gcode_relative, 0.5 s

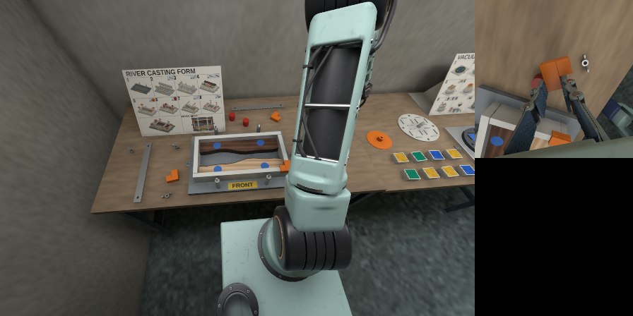R 401 -245 938, 0 -1 -100, -80 -60 1, 26. Base. Head -5 58. Camera -11 129 1552, 53 -5 -85, -9 -100 0

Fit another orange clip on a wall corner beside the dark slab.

G91 G1 X68.9 Y104.5 Z30.4 A0.2 B-0.3 C-23.4 S0.2
